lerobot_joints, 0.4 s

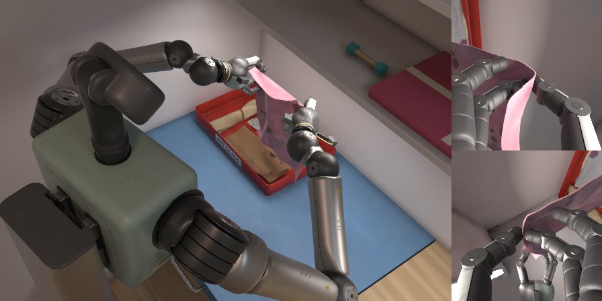R joints 36 33 -33 119 -38 -43 -93, 647 -32 387, 78 53 -33, -44 10 -89, 0, tips 0 -13 146, 23 38 147, 0 5 142, -23 38 147. L joints 60 49 -56 116 -45 -54 -75, 690 169 378, 88 -13 -45, 45 -7 89, 0, tips 0 11 146, 23 -30 147, 0 -4 139, -23 -30 147. Torso joints 840. Base. Camera -284 -606 1349, 50 47 -73, 69 -73 1
{"right_j1.pos": 35.7, "right_j2.pos": 32.8, "right_j3.pos": -33.3, "right_j4.pos": 118.7, "right_j5.pos": -37.9, "right_j6.pos": -42.9, "right_j7.pos": -92.9, "right_grip.pos": 0, "right_thumb_x.pos": 0.0, "right_thumb_y.pos": -12.7, "right_thumb_z.pos": 145.5, "right_index_x.pos": 23.0, "right_index_y.pos": 37.9, "right_index_z.pos": 146.7, "right_middle_x.pos": 0.0, "right_middle_y.pos": 4.6, "right_middle_z.pos": 141.8, "right_ring_x.pos": -23.0, "right_ring_y.pos": 37.9, "right_ring_z.pos": 146.6, "left_j1.pos": 59.5, "left_j2.pos": 49.2, "left_j3.pos": -56.1, "left_j4.pos": 116.3, "left_j5.pos": -45.3, "left_j6.pos": -54.4, "left_j7.pos": -74.9, "left_grip.pos": 0, "left_thumb_x.pos": 0.0, "left_thumb_y.pos": 11.1, "left_thumb_z.pos": 145.5, "left_index_x.pos": 23.0, "left_index_y.pos": -30.2, "left_index_z.pos": 146.9, "left_middle_x.pos": 0.0, "left_middle_y.pos": -3.9, "left_middle_z.pos": 138.8, "left_ring_x.pos": -23.0, "left_ring_y.pos": -29.6, "left_ring_z.pos": 146.8, "t1.pos": 840.4, "forward.pos": 0.0, "left.pos": 0.0, "turn_left.pos": 0.0}

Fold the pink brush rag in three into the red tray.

{"right_j1.pos": 38.7, "right_j2.pos": 27.7, "right_j3.pos": -36.2, "right_j4.pos": 113.0, "right_j5.pos": -34.9, "right_j6.pos": -45.4, "right_j7.pos": -97.0, "right_grip.pos": 0, "right_thumb_x.pos": 0.0, "right_thumb_y.pos": -8.5, "right_thumb_z.pos": 144.5, "right_index_x.pos": 23.0, "right_index_y.pos": 37.5, "right_index_z.pos": 146.7, "right_middle_x.pos": 0.0, "right_middle_y.pos": -2.5, "right_middle_z.pos": 138.3, "right_ring_x.pos": -23.0, "right_ring_y.pos": 37.6, "right_ring_z.pos": 146.5, "left_j1.pos": 59.7, "left_j2.pos": 50.3, "left_j3.pos": -56.6, "left_j4.pos": 112.1, "left_j5.pos": -40.1, "left_j6.pos": -52.0, "left_j7.pos": -79.6, "left_grip.pos": 0, "left_thumb_x.pos": 0.0, "left_thumb_y.pos": 8.3, "left_thumb_z.pos": 143.9, "left_index_x.pos": 23.0, "left_index_y.pos": -30.5, "left_index_z.pos": 146.8, "left_middle_x.pos": 0.0, "left_middle_y.pos": 3.0, "left_middle_z.pos": 134.9, "left_ring_x.pos": -23.0, "left_ring_y.pos": -29.3, "left_ring_z.pos": 146.8, "t1.pos": 840.1, "forward.pos": 0.0, "left.pos": 0.0, "turn_left.pos": 0.0}
